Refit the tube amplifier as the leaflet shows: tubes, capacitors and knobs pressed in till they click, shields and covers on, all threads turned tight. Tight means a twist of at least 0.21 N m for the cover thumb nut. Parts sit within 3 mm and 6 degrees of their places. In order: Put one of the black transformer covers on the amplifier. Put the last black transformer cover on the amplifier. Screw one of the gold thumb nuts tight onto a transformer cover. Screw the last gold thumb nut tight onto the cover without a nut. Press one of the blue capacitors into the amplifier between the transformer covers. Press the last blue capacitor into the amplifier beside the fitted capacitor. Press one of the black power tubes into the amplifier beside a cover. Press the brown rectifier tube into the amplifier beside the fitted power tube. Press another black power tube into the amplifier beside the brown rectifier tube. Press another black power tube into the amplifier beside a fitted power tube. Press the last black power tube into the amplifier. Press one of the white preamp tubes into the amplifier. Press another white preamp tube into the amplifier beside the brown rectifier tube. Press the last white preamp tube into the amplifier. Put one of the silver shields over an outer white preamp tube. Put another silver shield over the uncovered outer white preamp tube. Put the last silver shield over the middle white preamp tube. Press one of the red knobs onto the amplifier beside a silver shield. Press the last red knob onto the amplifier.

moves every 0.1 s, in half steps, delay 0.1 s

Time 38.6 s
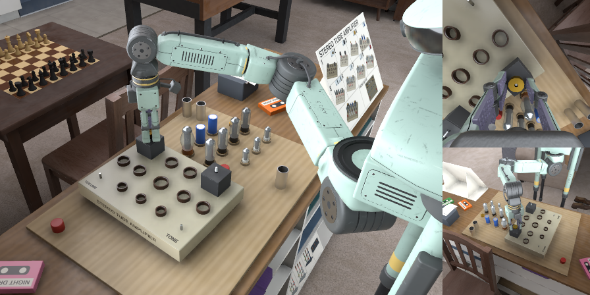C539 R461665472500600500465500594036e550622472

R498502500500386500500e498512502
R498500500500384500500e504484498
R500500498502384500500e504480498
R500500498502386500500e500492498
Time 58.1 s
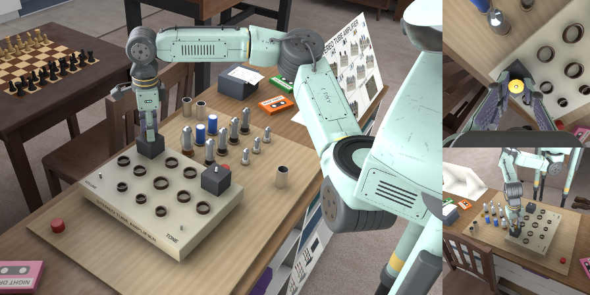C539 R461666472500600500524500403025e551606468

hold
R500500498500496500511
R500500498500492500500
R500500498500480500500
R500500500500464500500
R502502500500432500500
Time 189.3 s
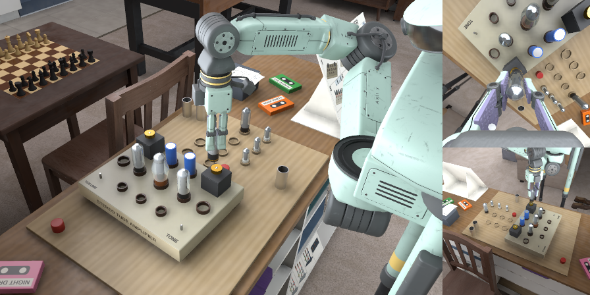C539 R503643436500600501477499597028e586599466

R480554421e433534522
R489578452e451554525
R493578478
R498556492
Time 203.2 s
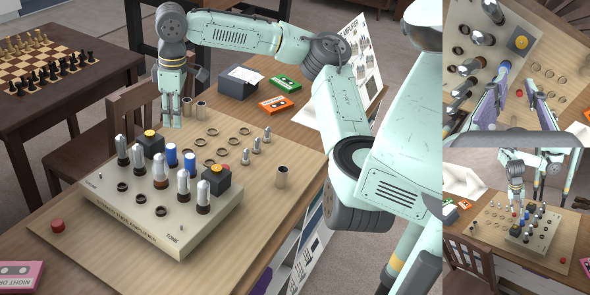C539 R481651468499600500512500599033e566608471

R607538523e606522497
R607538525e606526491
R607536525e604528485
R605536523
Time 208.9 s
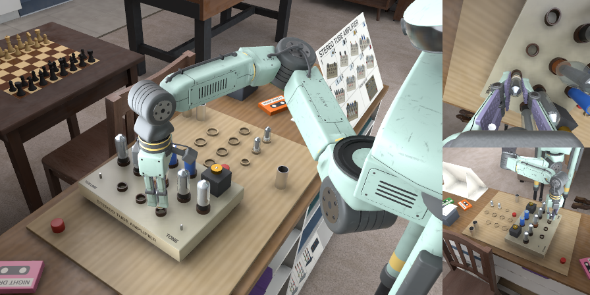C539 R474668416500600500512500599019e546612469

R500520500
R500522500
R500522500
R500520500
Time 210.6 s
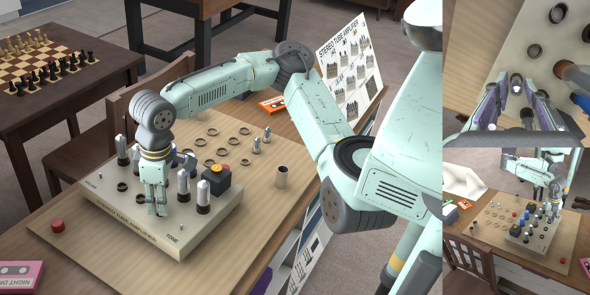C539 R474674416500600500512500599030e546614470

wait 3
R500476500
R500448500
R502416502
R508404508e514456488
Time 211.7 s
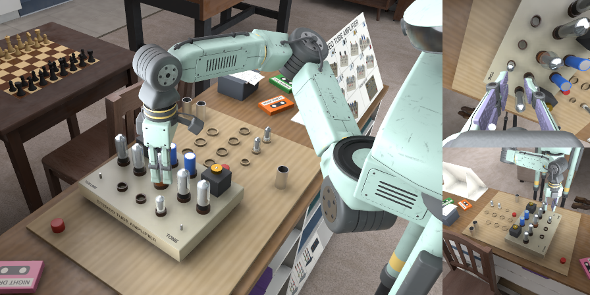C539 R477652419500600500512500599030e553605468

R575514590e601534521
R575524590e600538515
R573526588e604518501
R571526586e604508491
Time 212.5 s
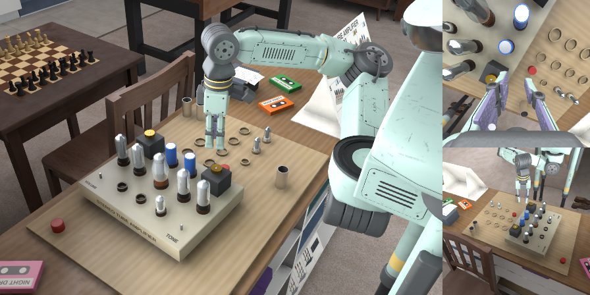C539 R506656456500600499512501599030e594614470

R571524586e571516476
R571524586e561530480
R571524586e557512474
R571526584e553494468
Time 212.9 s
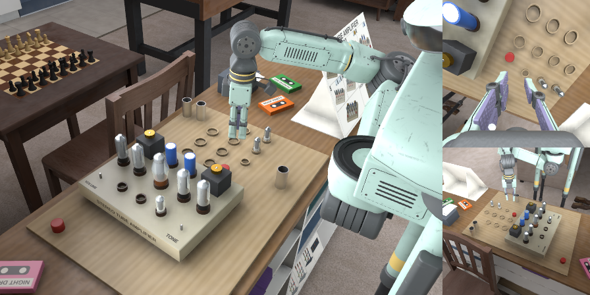C539 R521661474500600499512501599030e609617465

R562538576e541504477
R554554564e536524485
R531558537
R515550518
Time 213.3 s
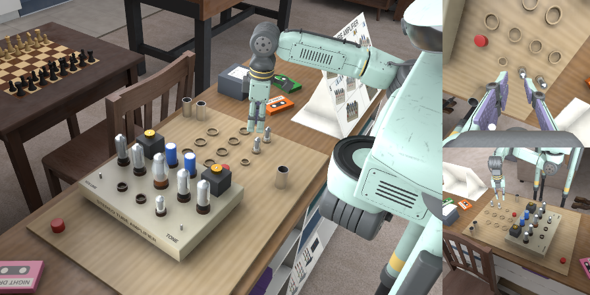C539 R534668489500600499512501599030e619619461

R500528502
hold
hold
hold
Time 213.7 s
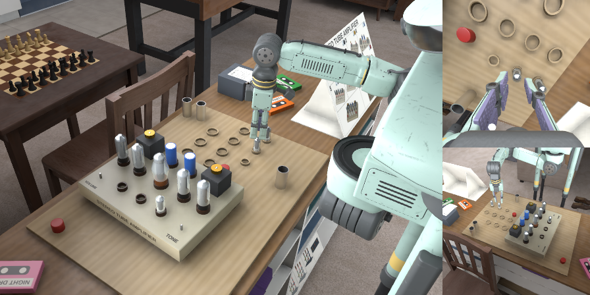C539 R536675492500600500512500599030e620623461

R502524500
R504548500
R504560500e508528500
R500552500500500500479e506520500
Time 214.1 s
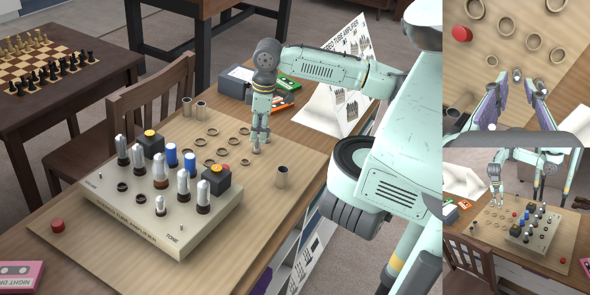C539 R536678492500600500512500599030e621626461

R500534500
R498514500
R500502500
hold
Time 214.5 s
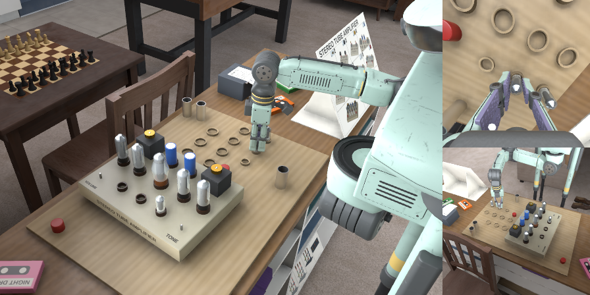C539 R536687492500600500512500599021e621629461

hold
hold
hold
R500476498
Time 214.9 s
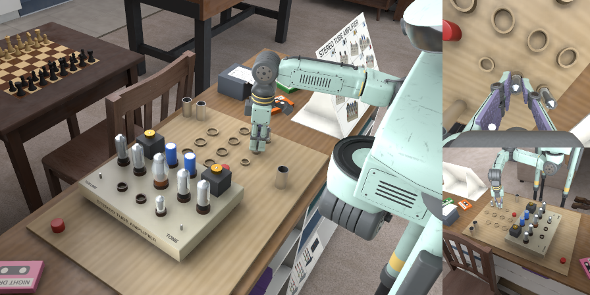C539 R536687492500600500512500599019e621629461

R496448496
R488418488e488456500
R473406479e480446503
R455412461e466446509
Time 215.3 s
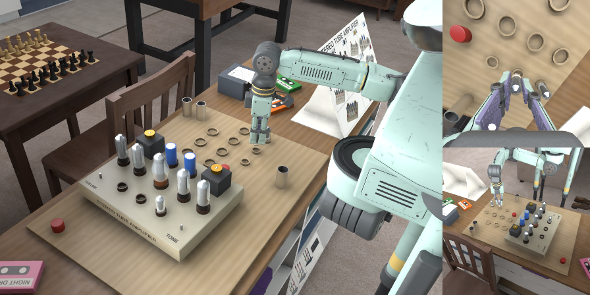C539 R535678491500600500512500599019e620625461

R436426446e452452515
R424446434e443458520
R418458428e435464522
R416464427e429468522
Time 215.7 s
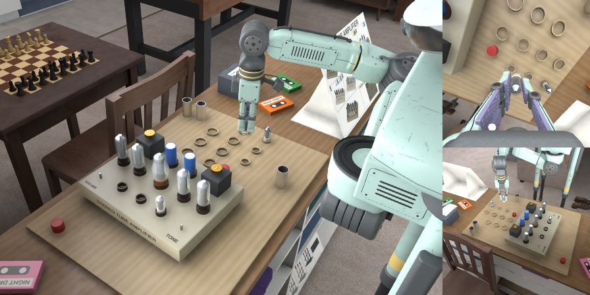C539 R526664482500600500512500599019e611614463

R416466427e425466518
R416468427e420468516
R416468427e418464510
R416466428e414464507
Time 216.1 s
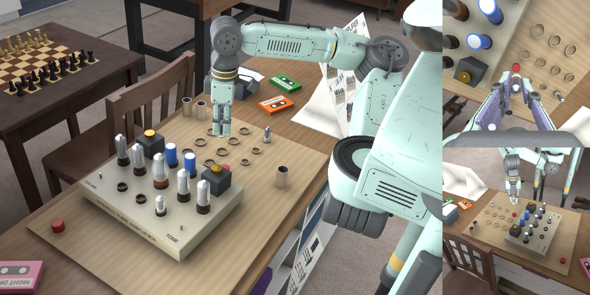C539 R507655465501600500512500599019e596607467

R416466427e406484511
R416466427e398500513
R418468428e400492501
R416466427e400476487
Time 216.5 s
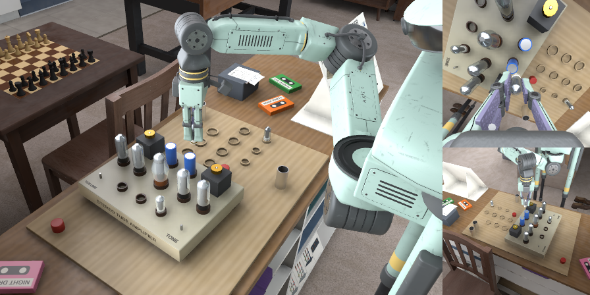C539 R490648450501600500512500599019e576603469

R416468427e396486485
R416478427e392506487
R418496428
R432534440
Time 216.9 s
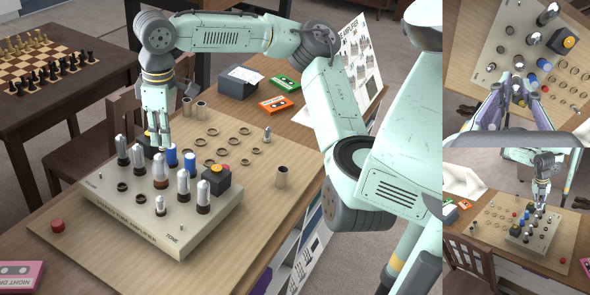C539 R472642435501600500512500599019e554600466

R449570456
R471598477e470536507
R490602492e490540514
R500586498e502536516
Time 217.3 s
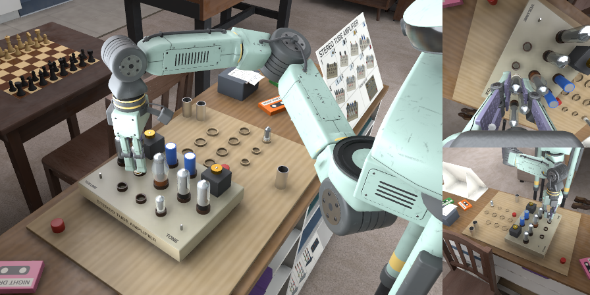C539 R461654425501600500512500599019e541605464

R502564500e502530512
R500532502
hold
hold
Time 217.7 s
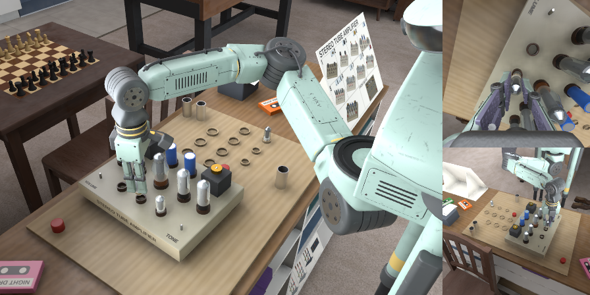C539 R461667425500600500512500599019e541611467

hold
R502508502
R504514502
R504520502
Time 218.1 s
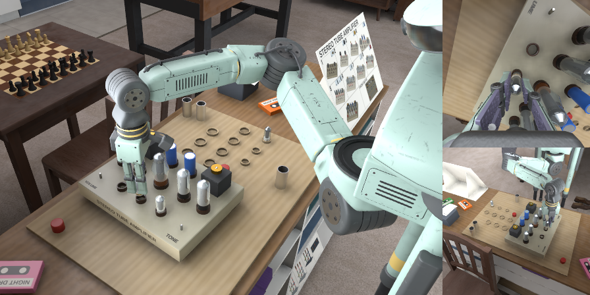C539 R461668425500600500512500599019e541611467

R502520500
R500520500
R500522500
R500524500
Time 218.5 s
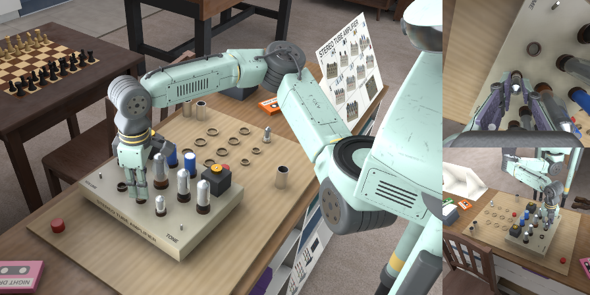C539 R461672425500600500512500599019e541613468

R500522500
hold
hold
R502506500
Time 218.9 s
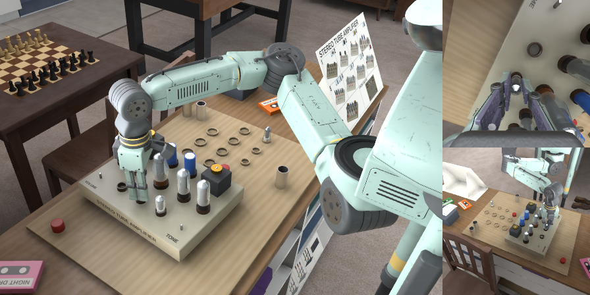C539 R461674425500600500512500599019e541615468

R502498500e502490498
R502496500
hold
hold
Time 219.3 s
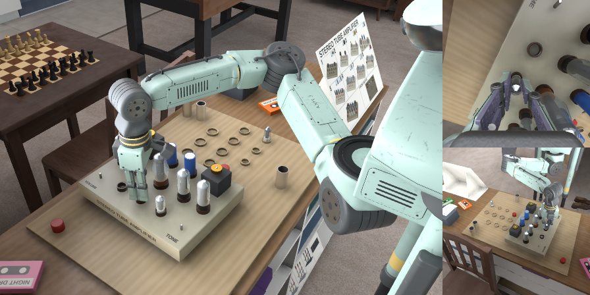C539 R461674425500600499512501599019e541614468

R500496500502500500511
hold
hold
hold
hold
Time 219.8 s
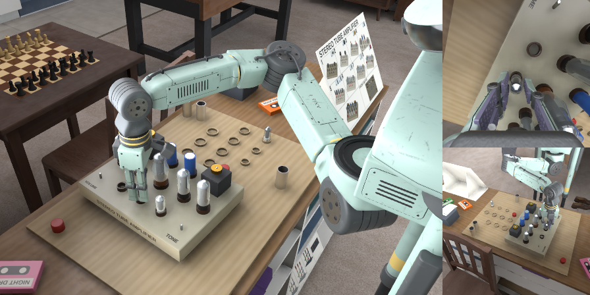C539 R461673425500600500512500599030e541613468

hold
hold
R500478500
R500450500
R500418500
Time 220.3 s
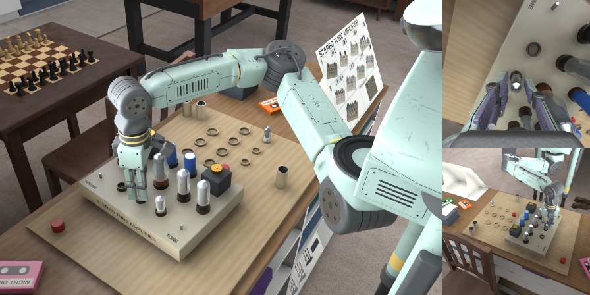C539 R461670425500600500512500599030e541613468

R504404504e508456486
R516398516e522452487
R533408531e538462495
R554438550e562482510
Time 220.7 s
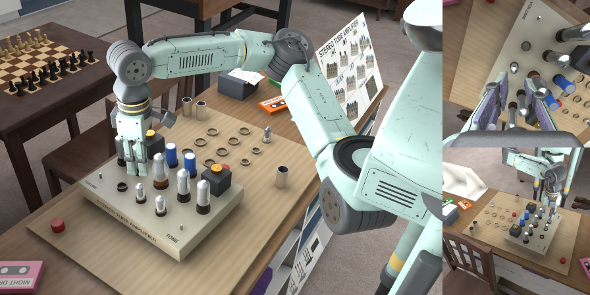C539 R463651427499600500512500599030e543605465

R570472568e583498520
R578502576e591514523
R580516576e593524521
R580524578e595530519
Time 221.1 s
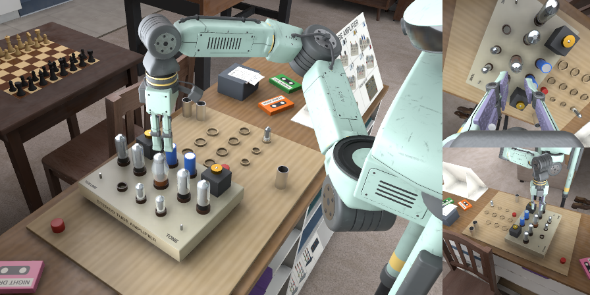C539 R478646441499600500512500599030e559604469

R580524576e590528511
R582524578500500498500e592532507
R580524574e586534501
R578524574e586528495
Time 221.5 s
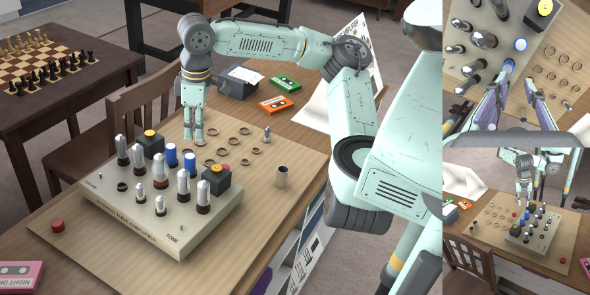C539 R492650455499600500512500599030e579610472

R578524576e589500481
R580522576e585496475
R580522574e577510478
R580524576e569528482
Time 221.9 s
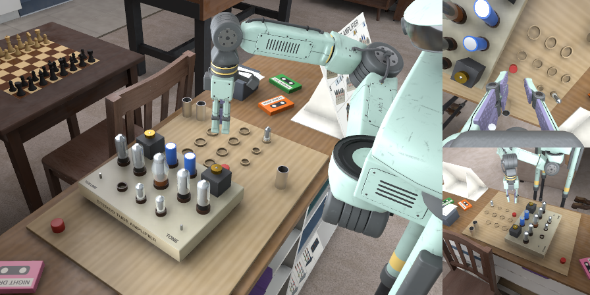C539 R508655470500600500512500599030e597613469

R578524576e563524480
R578524576e559496470
R580522576e555490468
R580522576e549502473
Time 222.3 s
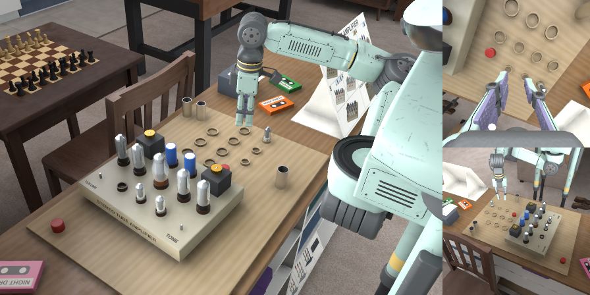C539 R527661488500600500512500599030e611617464

R578526574e541522481
R570538568e534530487
R558550552e526532491
R535554533e518530495
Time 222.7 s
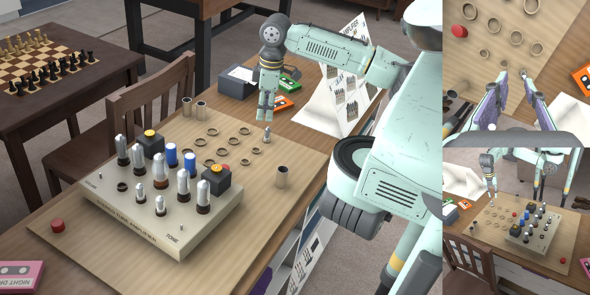C539 R540666501500600499512501599030e620620460

R514548516e510522498
R500526504e504512500
R500512498
hold
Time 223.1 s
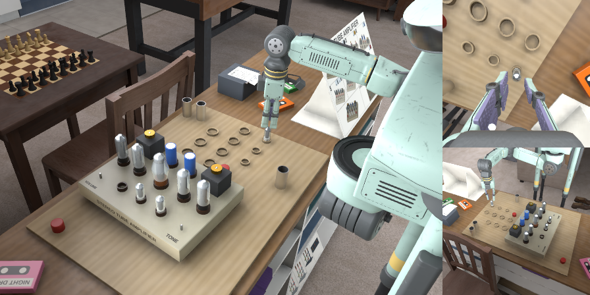C539 R545675505500600500512500599030e622624459

R500500500
R500502500
R500524500
R500546500
R500558500
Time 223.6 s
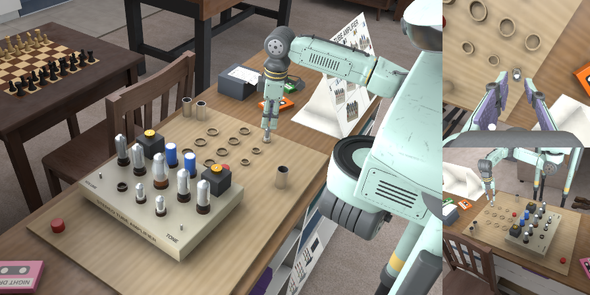C539 R545676505500600500512500599030e622626459

R500552500500500500479
R500534500e502512500
R500514500
R500502500
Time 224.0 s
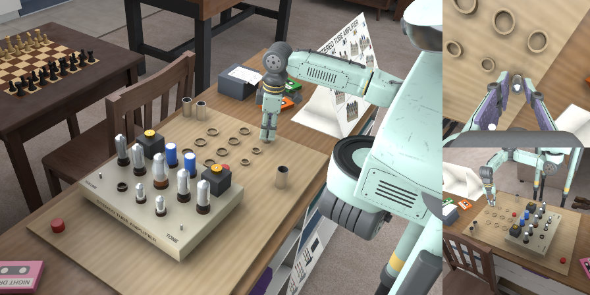C539 R545687505500600500512500599024e623631460

hold
hold
R500476500
R496448496
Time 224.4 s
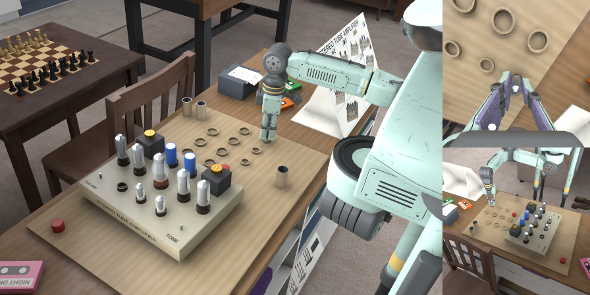C539 R545687505500600500512500599019e623631460

R482422487e488460502
R463414473e474452509
R439426458e462454515
R420446444e453464521
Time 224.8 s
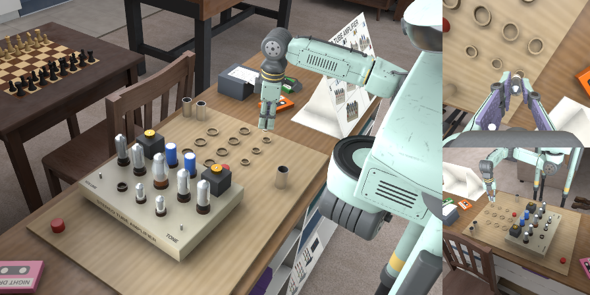C539 R541674503500600500512500599019e621624460

R410462437e447468524
R410470435e443472524
R408472433e435474524
R408472435e431472522
